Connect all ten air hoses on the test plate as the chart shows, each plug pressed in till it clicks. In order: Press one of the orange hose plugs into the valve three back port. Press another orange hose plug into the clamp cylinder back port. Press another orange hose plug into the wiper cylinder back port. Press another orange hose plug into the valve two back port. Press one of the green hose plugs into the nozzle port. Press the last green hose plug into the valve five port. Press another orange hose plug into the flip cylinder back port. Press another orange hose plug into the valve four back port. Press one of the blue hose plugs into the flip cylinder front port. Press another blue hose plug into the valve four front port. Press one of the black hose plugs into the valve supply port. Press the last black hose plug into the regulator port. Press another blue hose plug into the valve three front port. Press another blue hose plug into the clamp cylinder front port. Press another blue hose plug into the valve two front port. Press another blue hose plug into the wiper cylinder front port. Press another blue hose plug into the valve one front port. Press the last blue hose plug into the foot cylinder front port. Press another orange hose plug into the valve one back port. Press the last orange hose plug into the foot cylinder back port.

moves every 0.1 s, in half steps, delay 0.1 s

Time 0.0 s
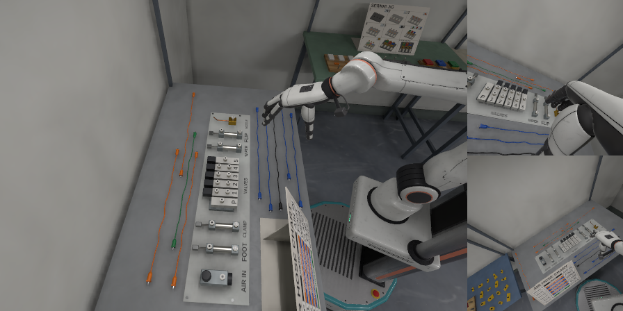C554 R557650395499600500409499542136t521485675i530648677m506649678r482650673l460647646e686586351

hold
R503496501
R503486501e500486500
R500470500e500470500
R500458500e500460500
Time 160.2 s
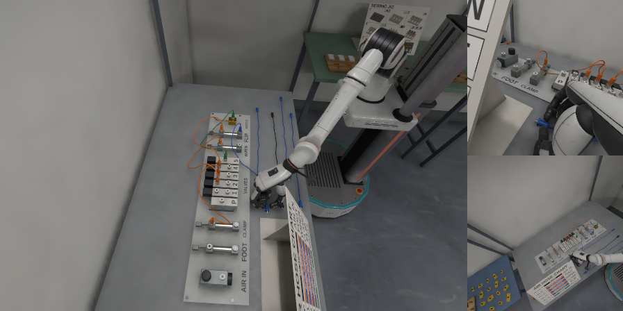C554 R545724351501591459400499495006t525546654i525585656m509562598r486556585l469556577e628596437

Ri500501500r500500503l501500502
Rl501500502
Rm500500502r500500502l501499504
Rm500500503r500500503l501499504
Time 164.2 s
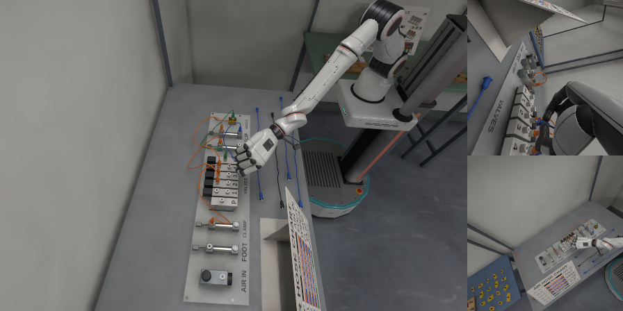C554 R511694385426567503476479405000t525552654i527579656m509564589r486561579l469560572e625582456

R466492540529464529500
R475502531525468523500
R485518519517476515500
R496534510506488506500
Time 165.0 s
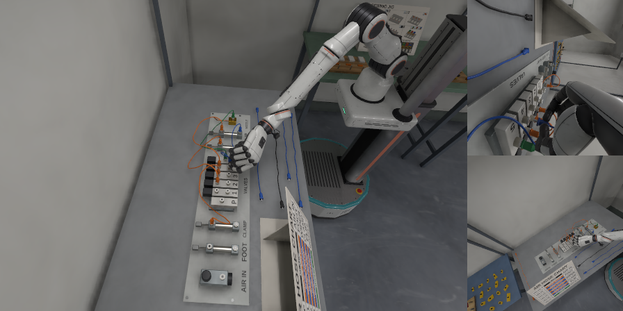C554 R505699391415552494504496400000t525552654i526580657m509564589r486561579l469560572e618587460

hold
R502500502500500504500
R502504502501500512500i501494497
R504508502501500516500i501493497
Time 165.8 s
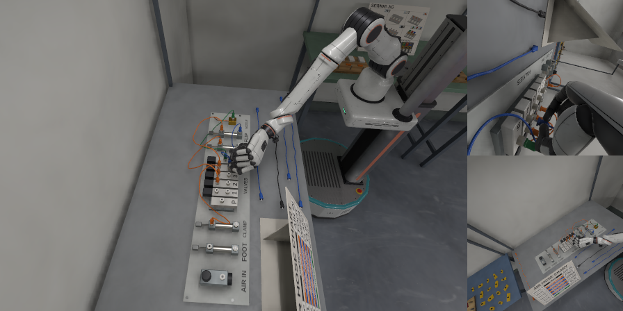C554 R504701392409541495505497400000t526552654i526580657m509564588r486561579l469560572e616590458

R502508502i501494497
R504508502i501493497
Rt502509496i502492496
R502506502t502511495i502490495
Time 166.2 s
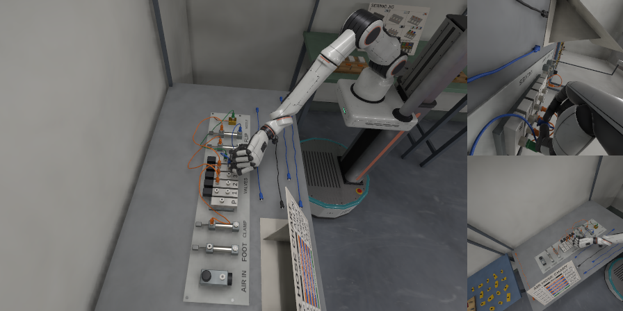C554 R504702391409541495505497400000t525552654i526580657m509564588r486561579l469560572e615591458

Rt503512494i502489494
Rt503513493i502487493
Rt504516492i503485492m500500501r499500500
R504506504498500500500t505524487i505479487
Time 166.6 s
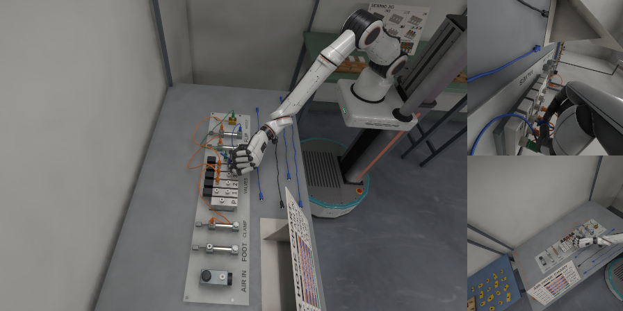C554 R504702391409541495505497400000t525552654i526580657m509564589r486561579l469560572e615591458

R506510506494500500500t505524486i505478486
R508514506492500500500t505525486i505477486
R506520502
R506524502
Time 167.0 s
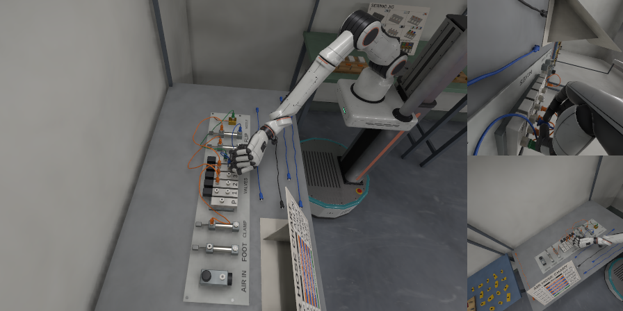C554 R504703392409540493505493400000t524553655i526579657m509564589r485561579l469560572e614593458

R508526502
R508526502t504525486i505477485
R506524502
hold
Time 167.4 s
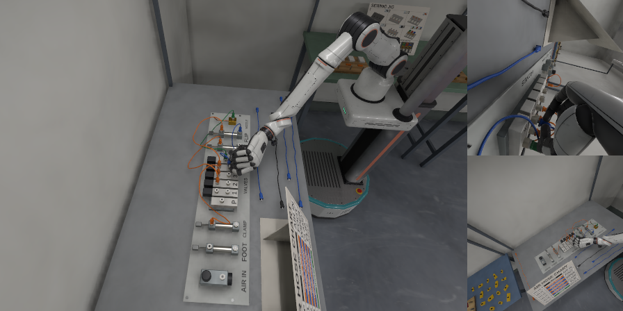C554 R504704392408540493505493400000t521553654i526580657m509564589r485561579l469560572e614594458

hold
R506516504
R508514504
R510514502502500498500
R512514503
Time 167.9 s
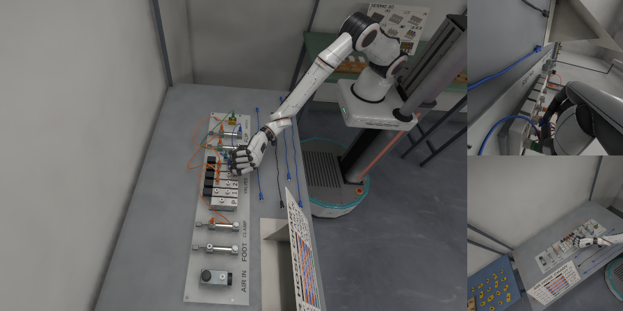C554 R504704392409540493505493400000t521553654i526580657m509564589r485561579l469560572e614594458

R512516505502500498500
R510518504
R510520504
R510522504
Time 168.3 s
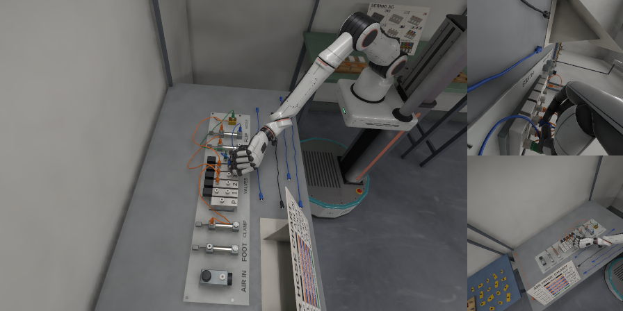C554 R505704391408540493505494400000t520553654i526580657m509564589r485561579l469560572e614594457

R508522504
hold
R508514504
hold
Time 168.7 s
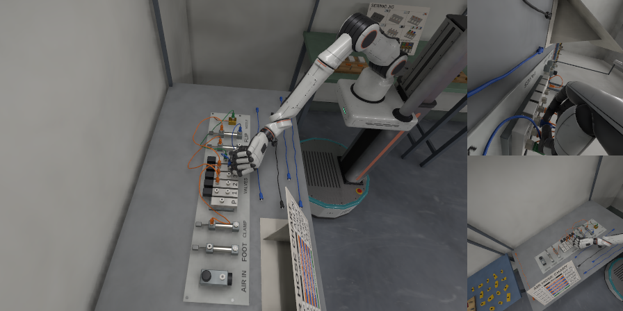C554 R505706391409540493505494400000t519553654i526580657m509564589r485561579l469560572e614594457

R508512504t508524487i505476485
R508502504t507517491i503483489m500499503r500499502l501499502
R508492504t506503497i501497496m500499508r500498505l502497507
R508490502t505493501i499507499m500498508r500497511l502495509
R512488503t504491501i499508499m500499512r500498507l501497509
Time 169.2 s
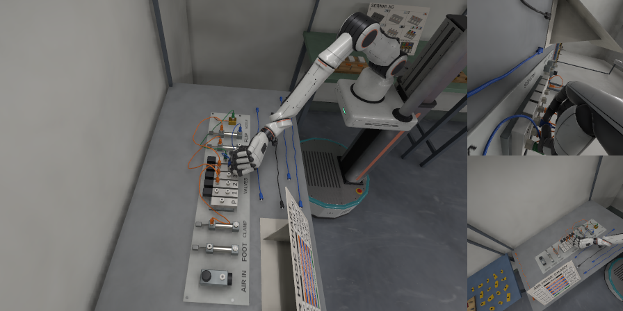C554 R505705392409541493505495400000t522553654i526581657m509563594r485559583l469557576e614593458

R522482503t502491501i499509500
R530474503t500496500i500503500m500500507r500500503
R540466504l500500502
R544460504t499501500r500500503
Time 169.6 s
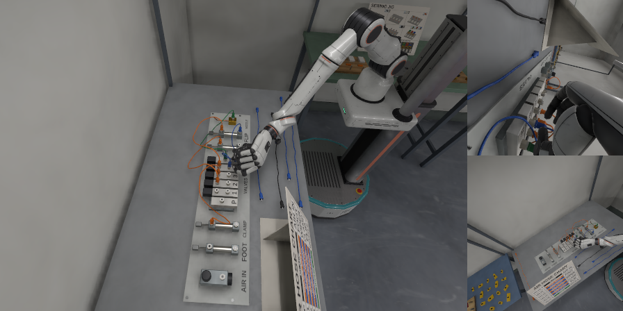C554 R510701392409541493505494400010t525544655i525589656m509561605r486558590l470555583e619587458

R530472503r500500503
R510490502r500499502
hold
hold
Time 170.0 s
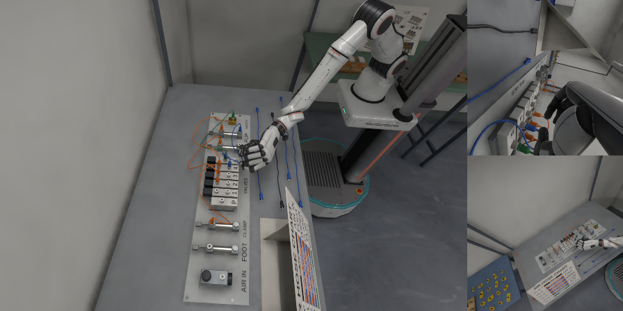C554 R515697392409541493505495400009t524545655i525589656m509561605r486557593l469555585e621583459

R502460500496504498500t500497500i499503500
R504428498490510492500t499491500i498509500
R512422493477518481500t499489500i498511500
R525442485465524468500
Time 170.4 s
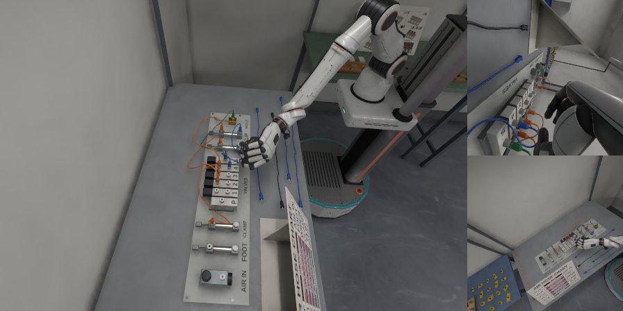C554 R516687392411545496499489401017t524540655i524594656m509562606r486557594l469555585e627576461

R533458476460528464500
R542468468458528462500
R550480464458526460500t500499500
R554486463458526458500
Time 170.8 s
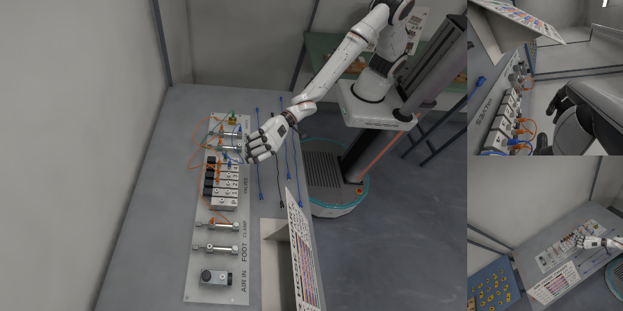C554 R523681387423564495477465409026t523534655i523600656m509562606r486557594l469555585e634571461

R558492461458526458500
R558496461458526458500
R558504461462524458500
R560510457462526456500
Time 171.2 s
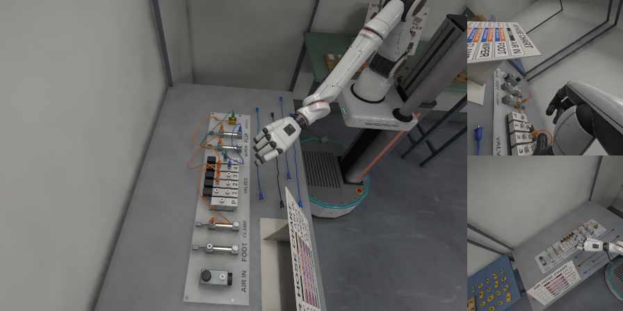C554 R537681376449584482443451434026t523533655i523600656m509562606r486557594l469555585e641568459

R560516457464526456500
R560524459464526456500
R560532461466526454500
R558542461468528454500
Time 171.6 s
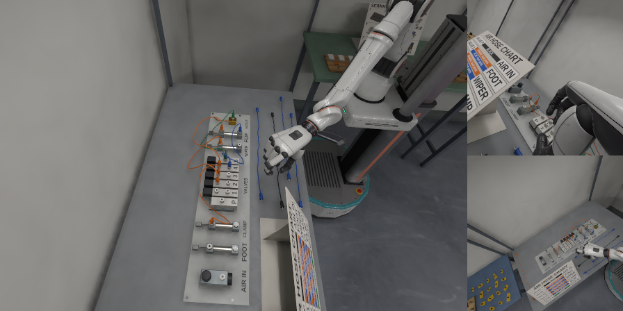C554 R551686365473590464417460462026t523533655i523600656m509562606r486557594l469555585e644568455

R556556461472530455500
R550570466476530455500
R537582476480528459500
R525590487488522467500
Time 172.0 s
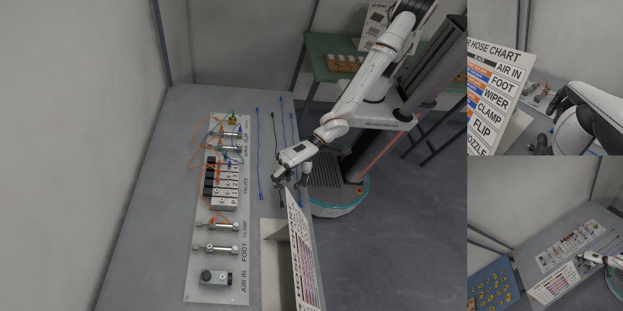C554 R564700356495586449401487489026t523533655i523600656m509562606r486557594l469555585e642574446

R512578497493514482500
R506558502
R502528504
R502508502
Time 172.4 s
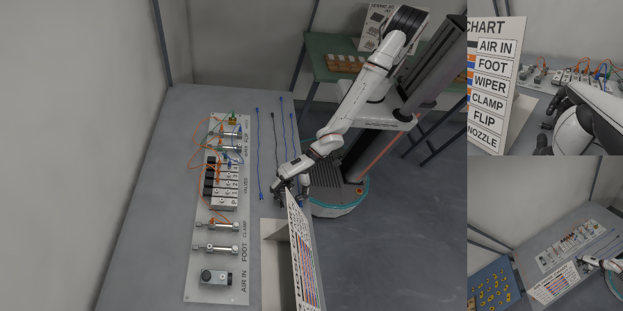C554 R566715354501584445400499498026t523533655i523600656m509562606r486557594l469555585e638582441

hold
hold
R484512503500498500500t501507500i501495500
R468528504500496500500
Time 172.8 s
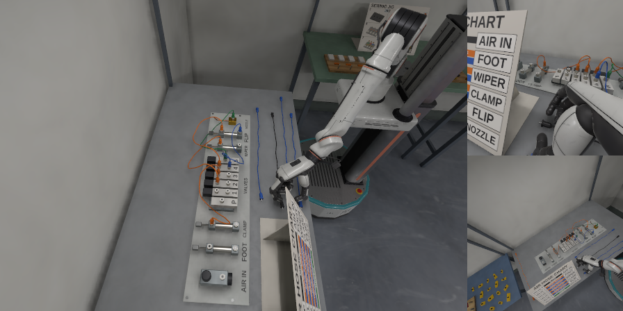C554 R566716354500584445400499498026t523533655i523600656m509562606r486557594l469555585e637583441

R470532507i501495500
R486524503500498500500i500495500
R496518502t500501500i500495500
R500516504t500501500i500495500
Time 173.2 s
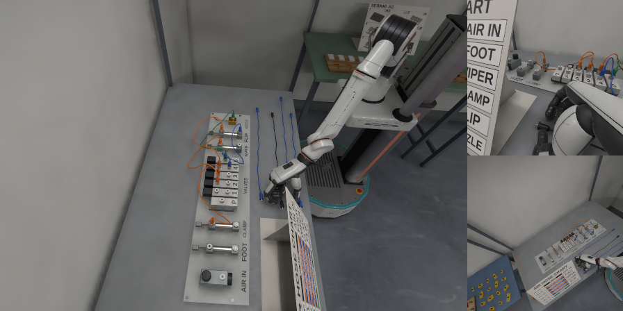C554 R561722355502584446400499495016t524540655i524593656m509562606r486557594l469555585e633588439

R500510502t500502500i500495500
R500506502t500503500i500495500
R502506502t500503500i501495500
Rt500504500i501495500
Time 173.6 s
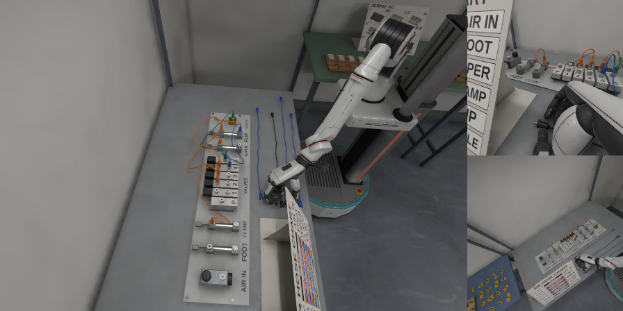C554 R560724355502584445400499496011t525542655i525587656m509561606r486557594l469555585e632589439

Ri500495500
Rt499504500i500495500
Ri500495500
Rt499504500i501495500
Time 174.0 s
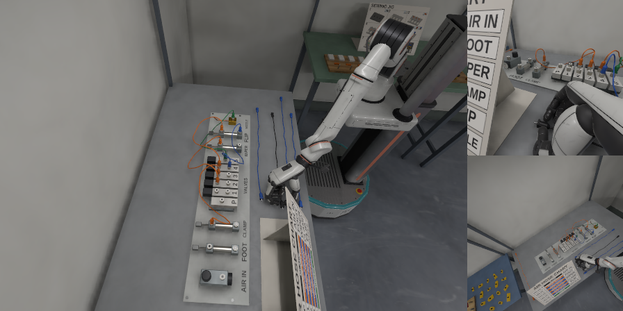C554 R560724355502584445400499496004t526546654i526582656m509561606r486557594l469555585e632589439

Rt499504500i501495500
Rt499500500i500500501
Rt499504498i500496497m500500498r500500499l501501499
Rt500510496i501491495m500500495r500500496l501501496
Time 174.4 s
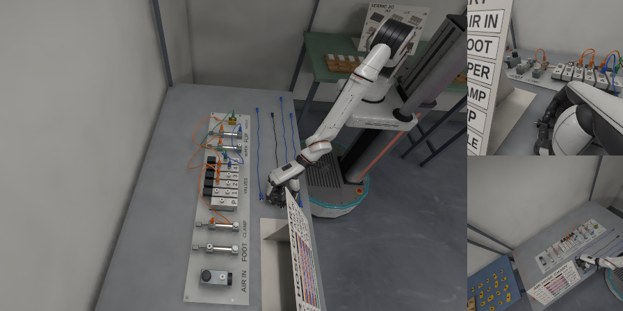C554 R560724355502584445400499496001t526548654i526579657m509561605r486557594l469555585e632589439

R502498502t501514494i503487492
R502472502m500500495r500500496l501501496
R502438504500498502500t501513495i502489494m500500495r500500496l501501496
R504404510504490510500t501511496i500491496r500501496
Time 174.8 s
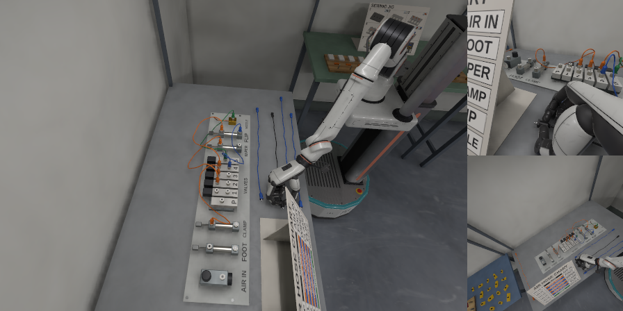C554 R561721355502584445400499496000t525549654i528577655m509562599r486557589l470556580e634585441

R509392520507482518500t501512495i500489495m500500496r500501496l501501497
R513384531513476529500t502513494i502488494m500500496r500501496l500501497
R514390537516470535500t502514493i503487493m500500496r500501496l500501497
R516398541520466539500m500500496r500501496l500501497
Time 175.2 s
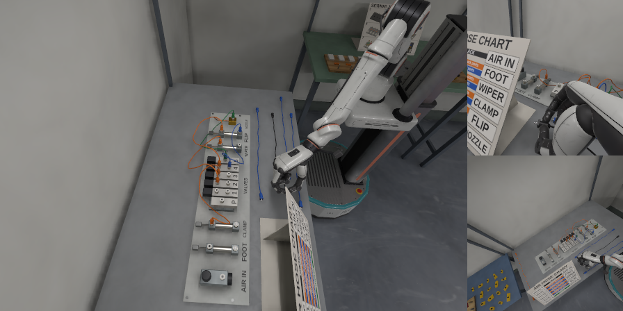C554 R562698360494587451403483481000t525550654i526577656m509562594r486558584l470558576e644570453

R514414541522466539500m500501497l500501497
R510426539524468539500m500501497r499502498
R506438538524468539500
R502450538526468541500m500502499r499502499
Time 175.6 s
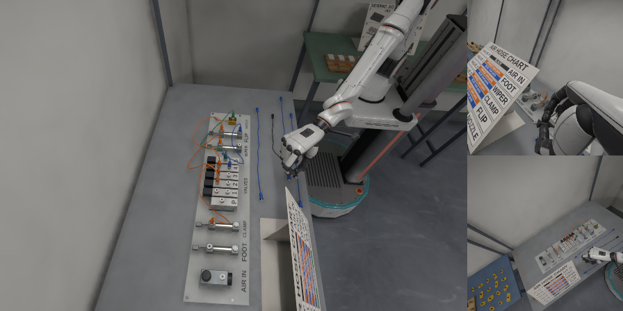C554 R564680370477590464420461454000t525550654i529577656m509563590r486559580l469559573e653560464

R498466534526472537500
R495478526524476533500
R493488520519480527500
R495494512511488515500t503515493r500501499
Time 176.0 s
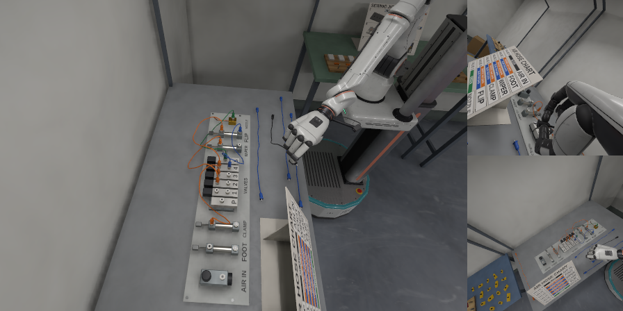C554 R562673377458587474444453432000t525550654i529577656m509564589r485560580l469559572e655558468

hold
R500498502t503513494i500489494m500500499
Rt502508497i499493497l500501500
Rt502506498i499495498
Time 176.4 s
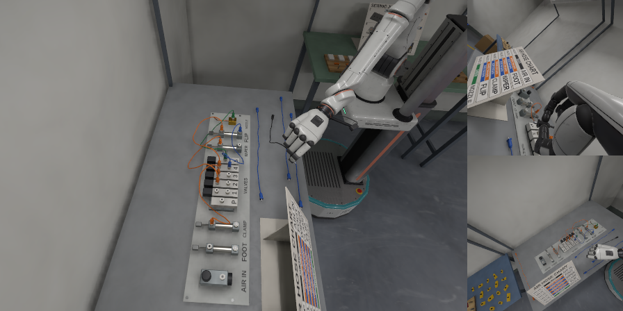C554 R561673377456586476448453429000t525550654i528577656m509564589r486561579l469559572e655558469

Rt502506497
hold
B505505500
B513513500
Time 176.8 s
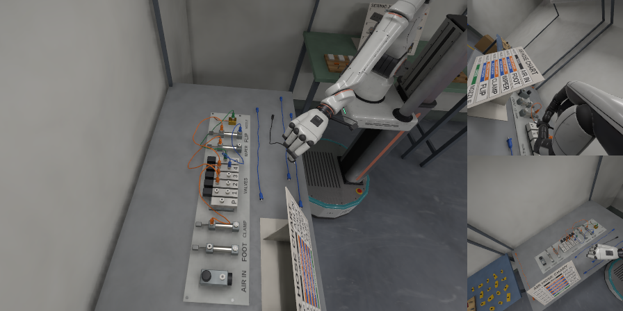C554 R561673377456586476448453429000t527549654i526577657m509564588r486561579l468560572e655558468

Rt501507497i501494497 B523523500
B531532501
Ri501495497 B538539501
B542542500
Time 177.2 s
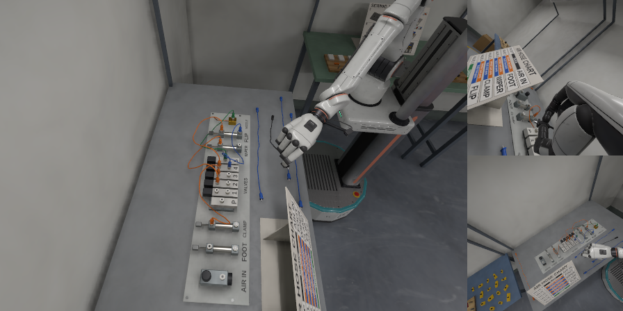C554 R550672367455586475448453429000t527549654i526577657m509564588r486561579l468560572e641558455

Rt500506498 B541542500
B540541501
B537537501
B530530500
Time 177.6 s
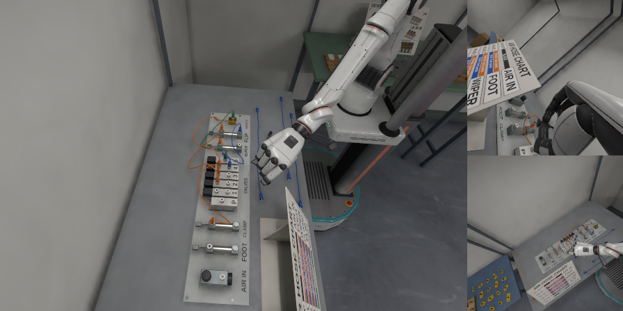C554 R531673349456586476448453428000t526550654i527578657m509564588r486561579l468560572e623558439

B521522500
R506496504500500502500 B511511500
Rt501507497i501494497
Rt501506497
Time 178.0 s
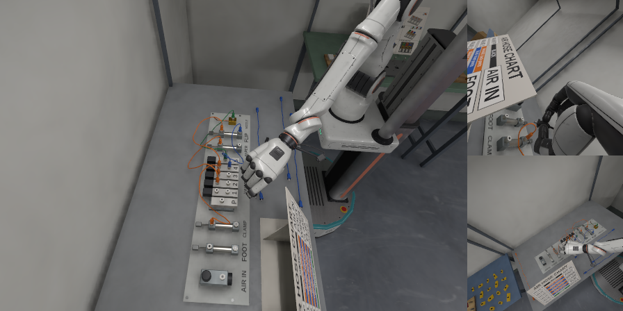C554 R523673341455586476448453428000t526550654i527578657m509564588r486561579l468560572e617557433

hold
hold
hold
R502496502
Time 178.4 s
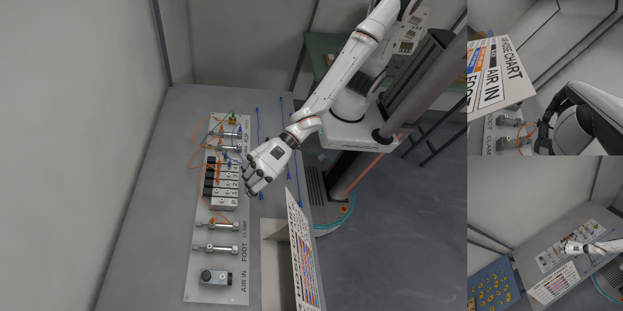C554 R523673342455586476448453428000t526550654i527578657m509564588r486561579l468560572e617558433

R498498506506494508500
R489500511517486521500
R479508517526478531500t501507497
R469512518530474538500t501508497i501492496m500500501l501499500
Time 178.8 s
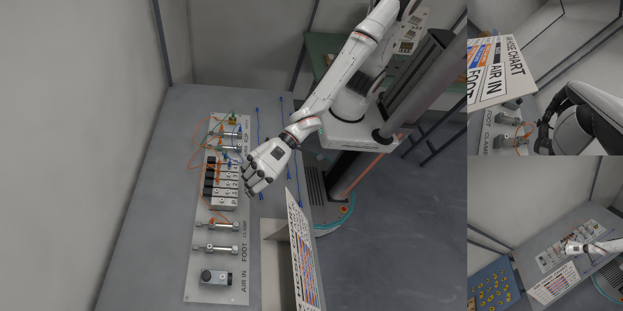C554 R521673343448583480459455421000t527550654i527578657m509564588r486561579l468560572e616558433

R461522518532472538500t501510496i502491495
R453532520536472540500t501511495i502489494
R447540519534472538500t501513494i502488493
R441554519536472538500t501514493i502487492
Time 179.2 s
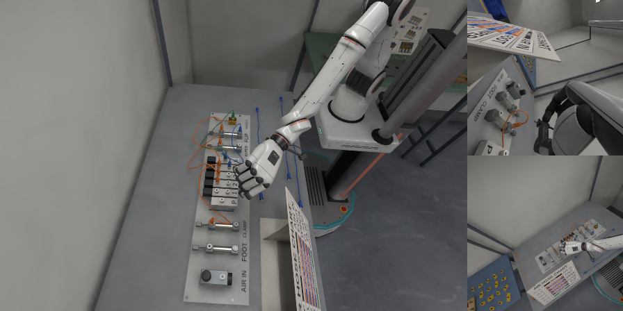C554 R511678347429569487488470405000t527550654i527577657m509564589r486561579l469559572e607563430

R445564517532474534500
R455572516527478527500t502515493i503486492
R471568511517484517500
R488562505508492508500
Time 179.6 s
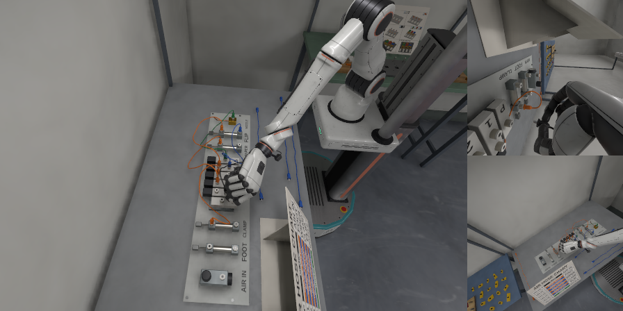C554 R498692351417554488511494401000t526550654i530577657m509564589r486561579l469559572e594573424

R500540504i498485491
hold
R502500502
Ri502486493
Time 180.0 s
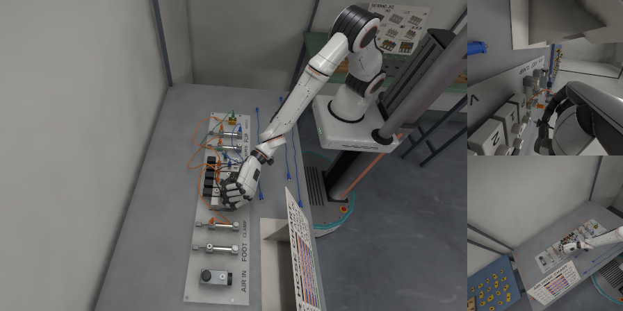C554 R497699351415552487513495401000t526550654i526577656m509564589r486561579l469559572e591576423

Rt502511495i502490495m500500499
Rt501507497i501494497r500501499l500501500
R504500500502500504500
R506504500503500510500
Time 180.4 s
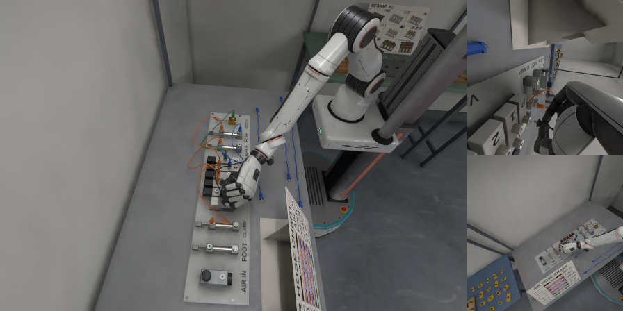C554 R497699351415552487513496401000t526550654i526577657m509564588r486561579l468560572e591576422

R506508502505500514500
R506508502505500514500
R504508502
R504508502500500504500
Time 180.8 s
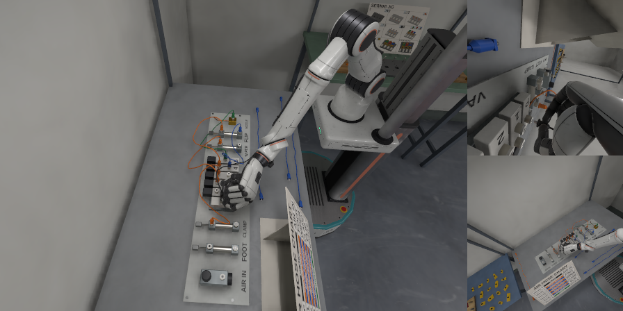C554 R498701351411544489513500401000t526550654i526577657m509564588r486562579l468560572e590579420

R502508502
R502510502
R502508502t501509496i501492496m500500501l501499500
Rt502510496i502491495
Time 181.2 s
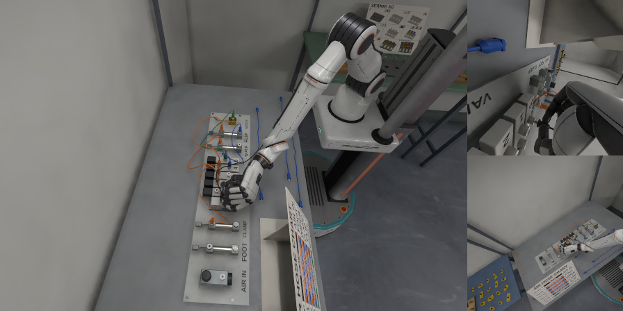C554 R498703351411543488513500401000t525550654i526577657m509564588r486562579l468560572e589580419

Rt503512495i502489494
Rt503513494i503488493
Rt503516493i503485492r500499501l501500501
R504506504494500498500t504523488i504479487
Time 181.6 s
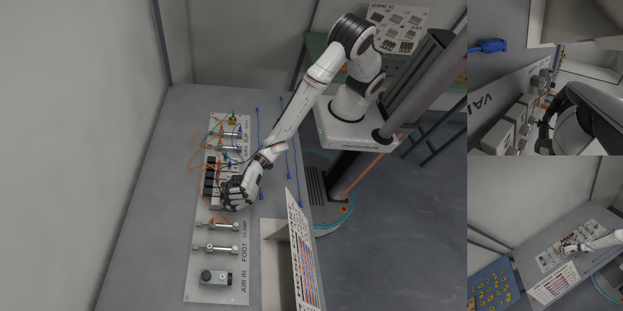C554 R498703351411543488513500401000t526550654i527577657m509564589r486562579l469559572e589580419

R506510508488500497500t504525487i504477485
R506514508490500498500t505526486i505476484
R506520504
R506522502r499501499
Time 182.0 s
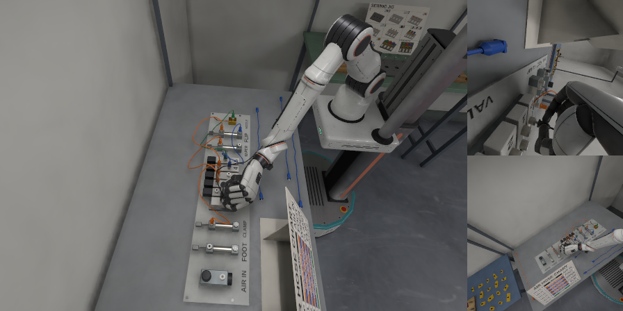C554 R498703351411543486513494401000t525550655i526577657m509564589r486561580l469559572e587582419

R506526504
R506524504t504525487
R504516504
hold
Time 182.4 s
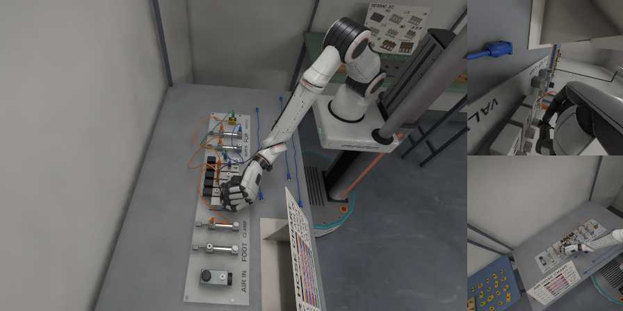C554 R498705351411543486513494401000t523551655i526577657m509564589r485562580l469559572e586583419

hold
R504504504t505522489i505478486
R504494504t502509496i502490495
R506490504t500499500i500500499l500500501
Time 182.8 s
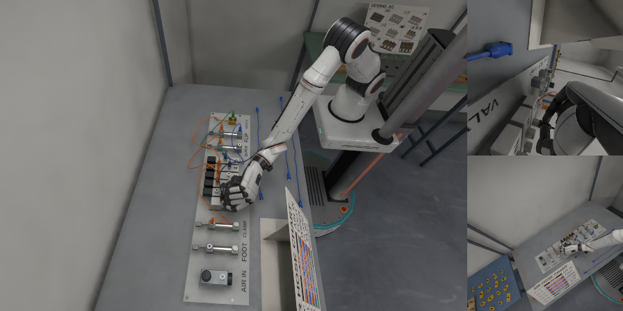C554 R498705351411544486513494401000t523551655i526578658m509564589r485562580l469559572e587582419

R510488504i500501500l500500501
R520480505t500498500i500502500l501500500
R530472508t500497500i500502500l501500500
R540464508t500495500i499506499m500499502r500499502l501499501
